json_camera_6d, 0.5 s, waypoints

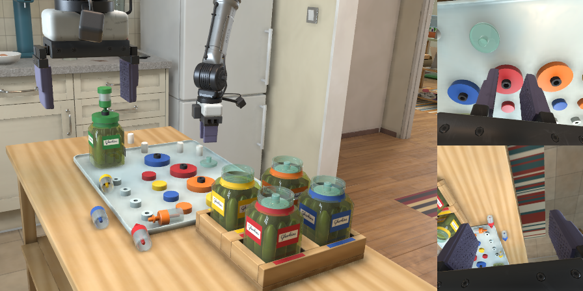R -168 -67 618, -4 95 32, -87 12 -47, 94. L -30 -27 1382, -4 95 31, 26 31 -91, 31. Base. Camera 1330, 4 -95 -32
{"right": {"position": [-0.168, -0.067, 0.618], "rotation": [0.485, 0.296, -0.823, -0.874, 0.121, -0.471], "gripper": 0.094}, "left": {"position": [-0.030, -0.027, 1.382], "rotation": [0.965, -0.045, 0.258, 0.259, 0.314, -0.913], "gripper": 0.031}, "base": [0.000, 0.000, 0.000]}

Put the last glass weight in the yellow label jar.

{"right": {"position": [-0.168, -0.067, 0.617], "rotation": [0.485, 0.296, -0.823, -0.874, 0.121, -0.471], "gripper": 0.094}, "left": {"position": [-0.029, 0.002, 1.447], "rotation": [0.999, 0.040, -0.004, -0.016, 0.319, -0.948], "gripper": 0.031}, "base": [0.000, 0.000, 0.000]}
